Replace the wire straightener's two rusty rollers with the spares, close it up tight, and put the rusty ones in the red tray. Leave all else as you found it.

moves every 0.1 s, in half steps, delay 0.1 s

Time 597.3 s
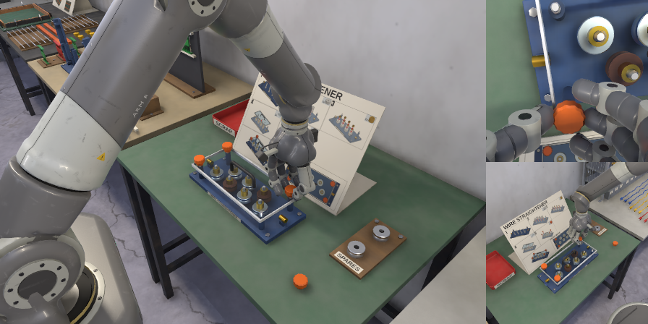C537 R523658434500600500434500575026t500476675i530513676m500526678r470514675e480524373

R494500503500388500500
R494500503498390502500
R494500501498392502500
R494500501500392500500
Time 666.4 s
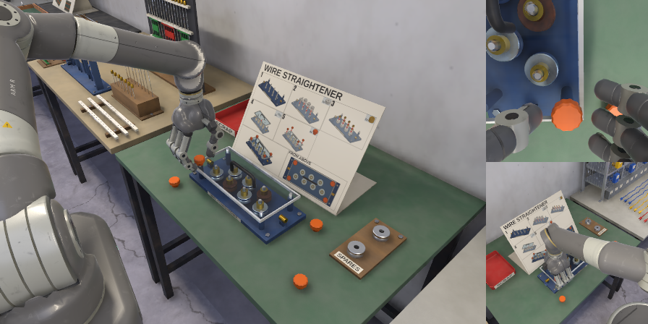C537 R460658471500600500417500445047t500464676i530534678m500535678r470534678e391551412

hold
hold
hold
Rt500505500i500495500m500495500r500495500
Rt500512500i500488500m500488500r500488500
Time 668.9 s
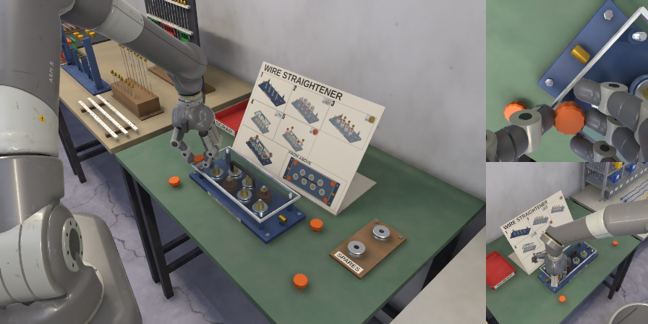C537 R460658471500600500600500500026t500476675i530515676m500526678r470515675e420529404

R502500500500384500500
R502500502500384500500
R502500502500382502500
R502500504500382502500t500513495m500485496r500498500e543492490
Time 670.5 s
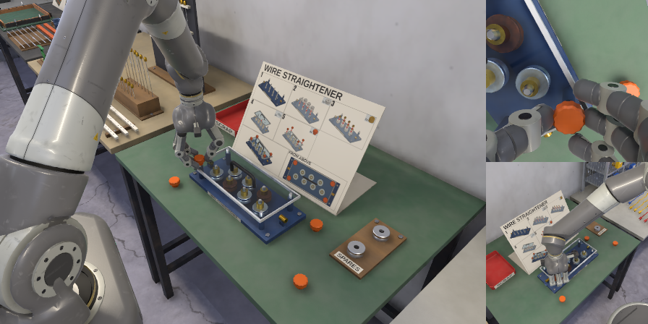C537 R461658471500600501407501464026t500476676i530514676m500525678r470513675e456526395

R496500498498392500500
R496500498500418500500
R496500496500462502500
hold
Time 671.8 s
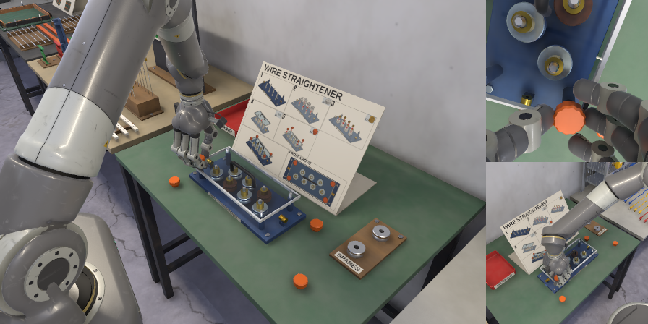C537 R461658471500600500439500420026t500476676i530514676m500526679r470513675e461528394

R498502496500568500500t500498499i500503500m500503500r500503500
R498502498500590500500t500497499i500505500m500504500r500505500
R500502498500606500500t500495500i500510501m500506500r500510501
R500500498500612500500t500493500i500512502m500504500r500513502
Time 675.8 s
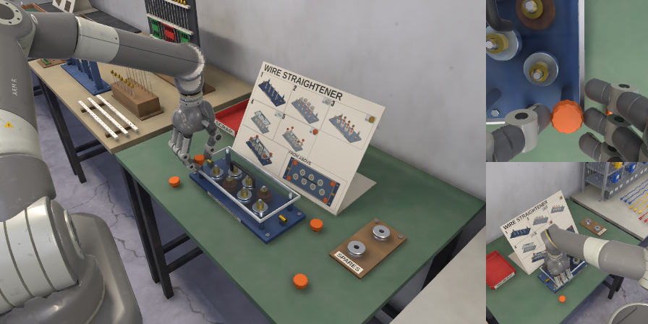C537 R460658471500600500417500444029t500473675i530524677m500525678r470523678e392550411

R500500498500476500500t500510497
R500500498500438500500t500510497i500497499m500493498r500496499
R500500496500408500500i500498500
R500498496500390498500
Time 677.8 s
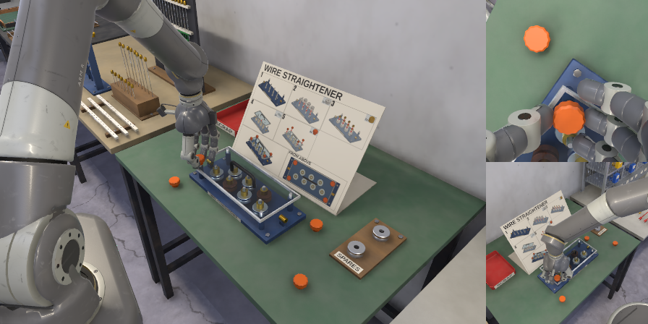C537 R461658471501600500512500599027t500476675i530518676m500526678r470517676e437525399

R498500502500384502500e535498492
R496500502500386500500
R496500502500388500500
R496500502500388500500t500510497m500490498
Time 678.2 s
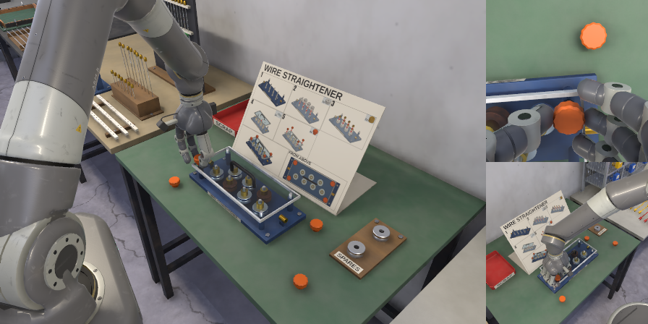C537 R461658471500600500431500573027t500476675i530518676m500526678r470517676e445525397

R496500500500388500500
R494500501498388500500
R496500500498388500500
R496500498500388500500
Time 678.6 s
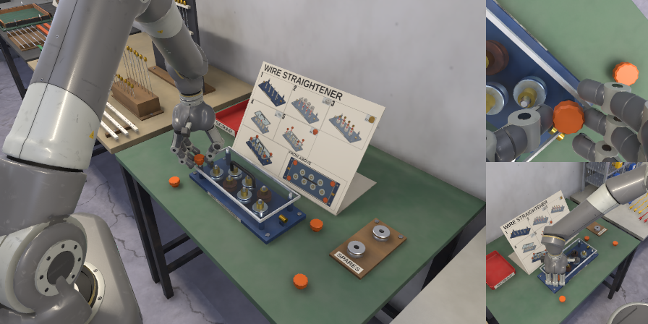C537 R461658471500600500400500496027t500475676i530518676m500526678r470517676e453526395

R496500498500390500500
R496500498498392500500e529508493
R496500498498400500500
R498500496500438500500
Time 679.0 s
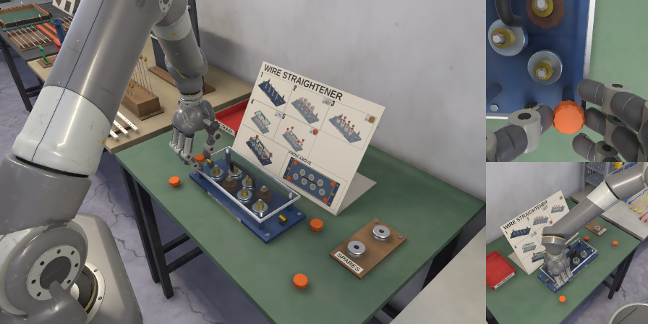C537 R461658471501600500435500424027t500475676i530518676m500525679r470517676e460527394

R498500496500478502500
hold
hold
R500500500500500500500
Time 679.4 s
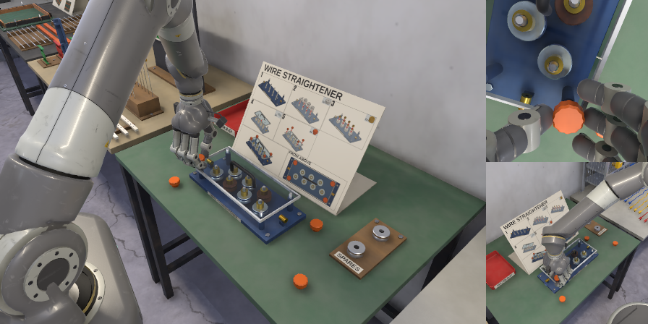C537 R461658471500600500443500418027t500476676i530518676m500526679r470517676e462528393

hold
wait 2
R498500496500508500500t500509497i500499500m500491497r500499500
R498500496500518500500t500504499m500496499
R498500496500542498500t500499500i500501500m500501500r500501500
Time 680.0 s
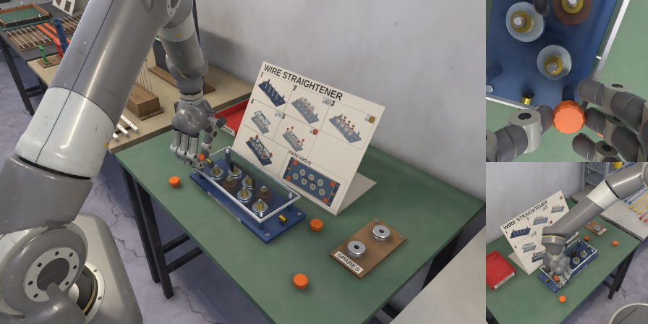C537 R461658471500600500438500422027t500475676i530518676m500526679r470517676e461528393

R498500496500568500500t500498500i500503500m500502500r500503500
R498502496500592500500t500497500i500504500m500504500r500504500
R500502498500608500500t500497499i500505500m500505500r500505500
R500500500500612500500t500495500i500508501r500509501
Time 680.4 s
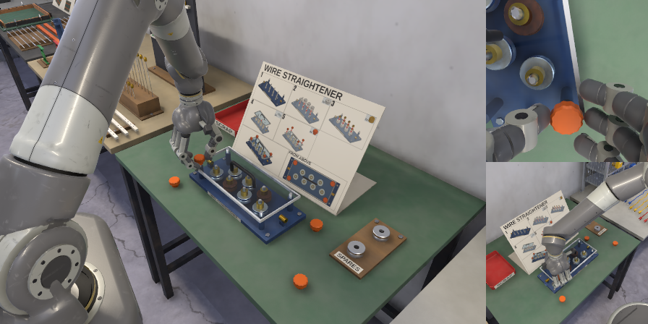C537 R460658471500600500403500476034t500471676i530521676m500529679r470520676e455526395

R500498500500610500500t500495499i500508501r500509501
R500498500500610500500t500496500i500507501m500500499r500507501
R500500498500612500500t500498500i500504501r500504501e457496510
R500500500500612500500r500503501
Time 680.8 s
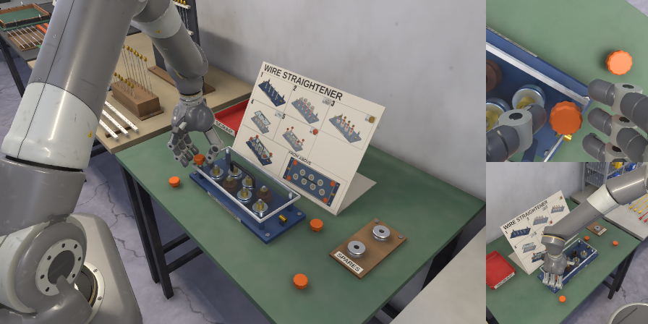C537 R460658471500600500418500558040t500467676i530529677m500531678r470529677e447525397

R500500500500610500500
R502498500500612500500i500501500
R500498500500610500500
R498500500500612500500
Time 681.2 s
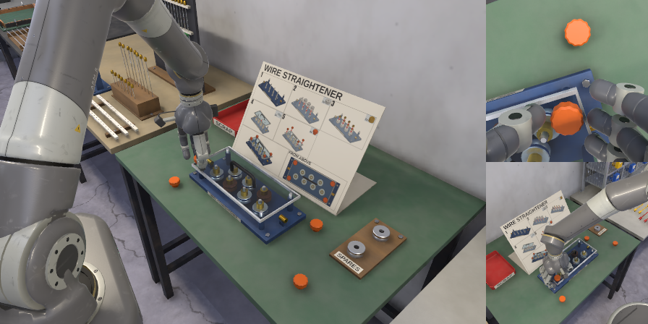C537 R460658471500600500490500599040t500467676i530530678m500530678r470530678e439525398

R500500498500614500500
R502500498500616500500e453504513
R500500500500616500500
R498500500500616500500
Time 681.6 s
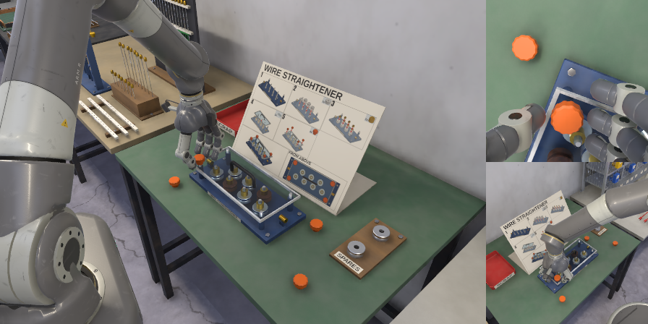C537 R460658471500600500571500571040t500467676i530531678m500530678r470530678e430526401

R500500500500616500500
R500500500500616498500
R500500500500616498500
R500500500500616500500
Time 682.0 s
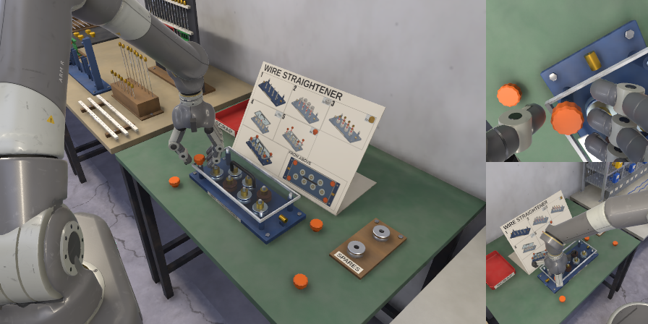C537 R460658471500600500599500489040t500467676i530531678m500530678r470530678e420529404

R502500498500618500500
R500500498500616500500e447526513
R498500500500616500500
R500500500500616498500
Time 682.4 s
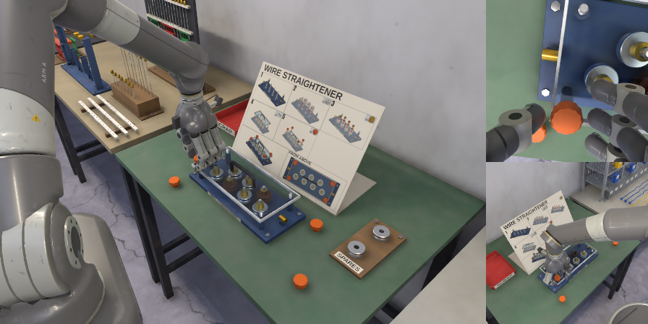C537 R460658471499600500553500415040t500467676i530531678m500530678r470530678e410534406

R502500500500616498500
R500500500500616500500
R500500500500616500500
R500502500500616500500
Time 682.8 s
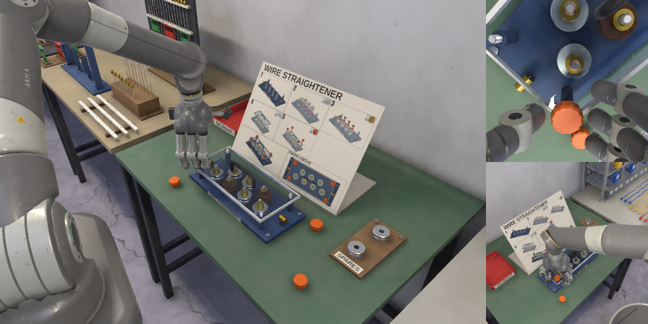C537 R460658471500600500466500406040t500467676i530531678m500530678r470530678e399542409

R500502500500616500500
R500500500500590500500
R500500500500542500500
R502500498
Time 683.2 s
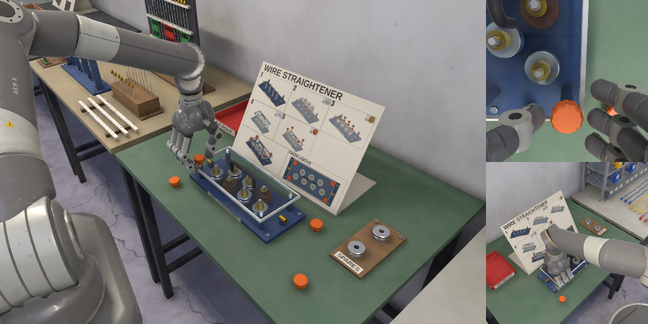C537 R460658471500600500417500444040t500467676i530531678m500530678r470530678e393549411

hold
hold
Rt500508500i500492500m500492500r500492500
Rt500512500i500489500m500489500r500488500
Ri500489500m500489500
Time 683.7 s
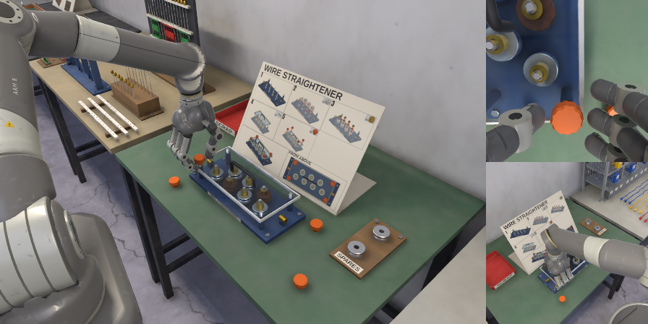C537 R460658471500600500417500444034t500470676i530527678m500527678r470527678e393549411

Rt500502500i500499500m500499500r500500499
Rt500505497i500501499m500498498r500501499
Rt500509496i500500499m500495498r500500499
R500500500500480500500t500510496m500494498
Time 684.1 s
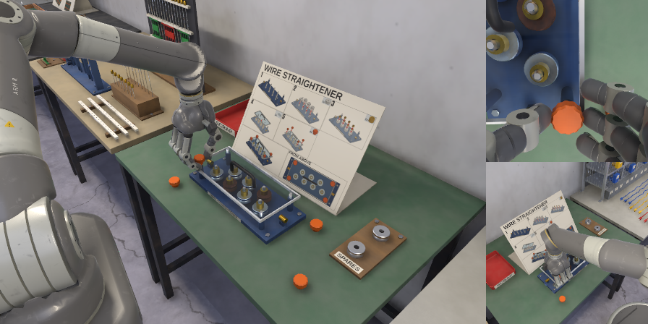C537 R460658471500600500417500444028t500474676i530522677m500525678r470522677e393549411

R498498498500442500500t500511497i500496499m500492498r500496499
R498498498500410500500t500510497
R498498498500392500500
R500498498500384500500
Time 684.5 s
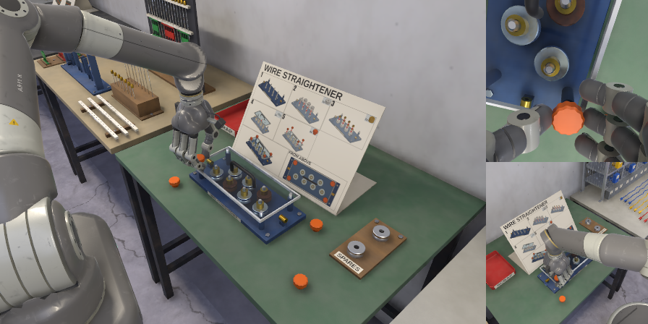C537 R460658471500600500454500411027t500475675i530519676m500525678r470519676e399542409

R500498498500382500500t500510497i500499500m500491498r500499500
R500498498500382500500e541466486
R500498498500382500500r500499500
R500498498500382500500i500499500
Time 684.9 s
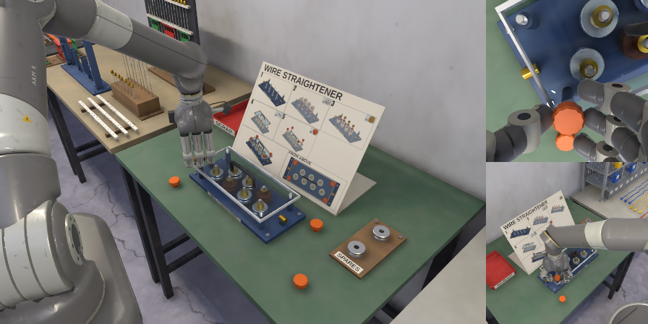C537 R460658471500600500541500409027t500475675i530518676m500525678r470518676e409534407

R502500498500384500500t500510497r500499500
R502500498500384502500
R502498498500382502500
R502498500500382502500
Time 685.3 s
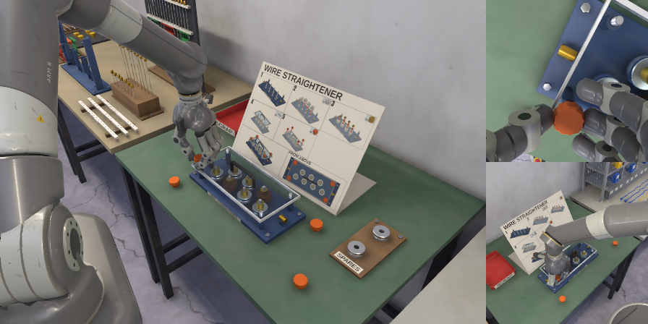C537 R460658471500600500597500475026t500476675i530517676m500526678r470517676e420529403

R502500500500384500500
R502500500500384500500m500489497r500499500e541488490
R502500500500384502500
R502500502500382502500
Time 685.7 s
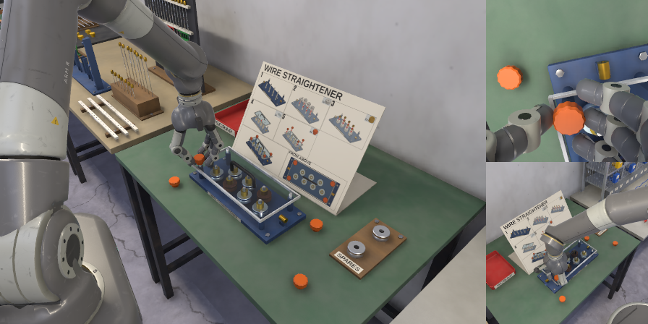C537 R460658471501600500580500560026t500476675i530517676m500526678r470517676e430526401

R500498502500382502500
R500500502500384500500
R500500502500384500500e535498492
R498500502500384502500
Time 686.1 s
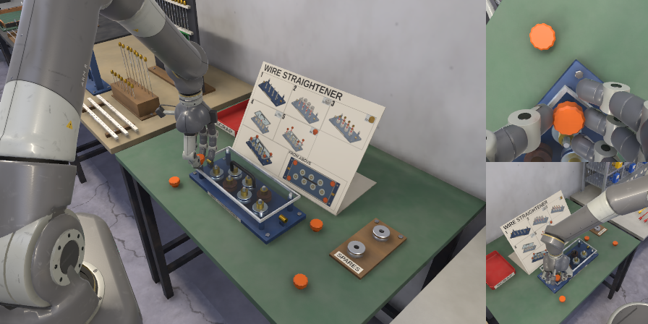C537 R461658471501600500502500600026t500476676i530517676m500525678r470516676e439524398

R498500502498386502500
R498500502500388500500
R498500502500390500500
R496500502500390500500
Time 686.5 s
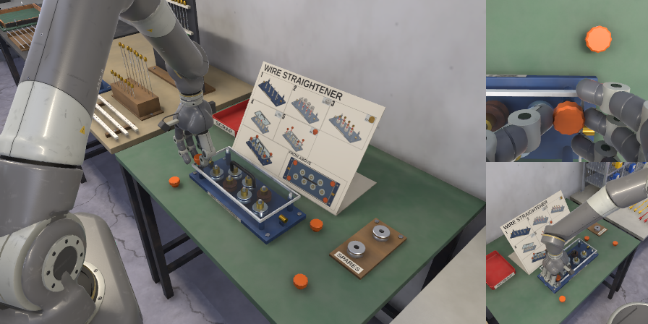C537 R461658471500600500425500566026t500475676i530517676m500525678r470516676e448525396

R496500502500388500500
R496500500498388500500e529506493
R496500500498390500500
R496500500500390500500
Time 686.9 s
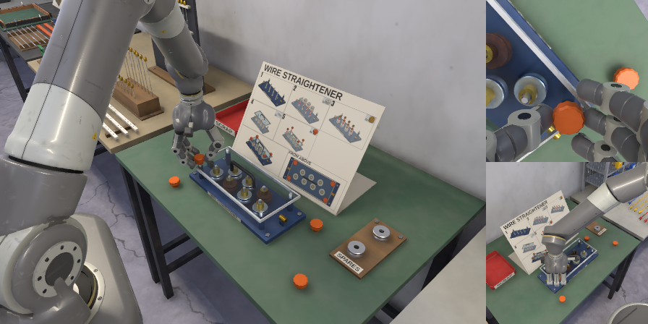C537 R461658471501600500401501487026t500475676i530517676m500525678r470516676e455526395

R496500498500392502500
R496500498498398500500
R496500498500434500500
R498500498500476500500
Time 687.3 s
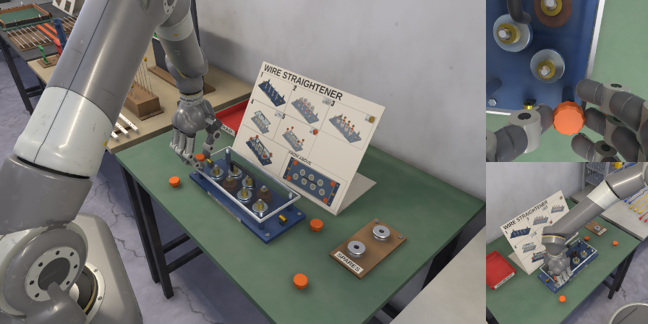C537 R461657471500600500438500421026t500475676i530517676m500525678r470516676e462528393

hold
hold
R498500498500508500500t500508498m500491498
R498500498500516500500t500503499m500497499
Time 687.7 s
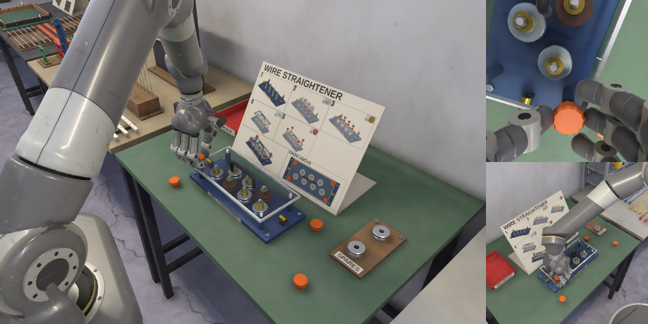C537 R461657471500600500442500419026t500475676i530517676m500525678r470516676e462528393

R498500498500542500500t500499500i500501500m500501500r500501500
R498500498500568500500t500498500i500502500m500502500r500502500
R498500498500590500500t500497500i500504500m500503500r500504500e467490507
R500500498500606500500t500496500i500505500m500504500r500505500
